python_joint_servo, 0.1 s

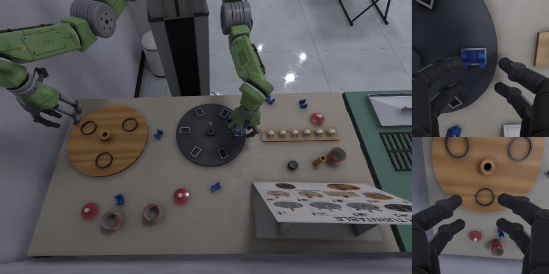R joints 30 -19 90 45 111 158 -9, 434 -400 239, 0 0 -100, 0 100 0, 44, tips 18 -30 147, 18 30 146, -18 30 146, -18 -30 146. L joints -1 -20 69 47 143 118 35, 483 179 68, 0 -4 -100, 29 96 -4, 44, tips 18 30 146, 18 -29 146, -18 -27 146, -18 28 146. Torso joints 780. Base. Camera 826 8 774, -43 4 -90, 15 99 -3
right.servo_j([0.521, -0.325, 1.571, 0.789, 1.933, 2.766, -0.158])
right.gripper.move(0.044)
right.move_thumb(0.018, -0.030, 0.147)
right.move_index(0.018, 0.030, 0.146)
right.move_middle(-0.018, 0.030, 0.146)
right.move_ring(-0.018, -0.030, 0.146)
left.servo_j([-0.017, -0.345, 1.197, 0.820, 2.495, 2.051, 0.611])
left.gripper.move(0.044)
left.move_thumb(0.018, 0.030, 0.146)
left.move_index(0.018, -0.029, 0.146)
left.move_middle(-0.018, -0.027, 0.146)
left.move_ring(-0.018, 0.028, 0.146)
torso.move(0.780)
base.move(0.000, 0.000, 0.000)

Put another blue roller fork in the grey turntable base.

right.servo_j([0.521, -0.326, 1.572, 0.790, 1.933, 2.766, -0.158])
right.move_thumb(0.018, -0.031, 0.147)
right.move_index(0.018, 0.029, 0.147)
right.move_middle(-0.018, 0.029, 0.147)
right.move_ring(-0.018, -0.029, 0.147)
left.servo_j([0.081, -0.431, 1.279, 0.835, 2.475, 2.072, 0.326])
left.gripper.move(0.043)
left.move_middle(-0.018, -0.030, 0.146)
left.move_ring(-0.018, 0.029, 0.146)
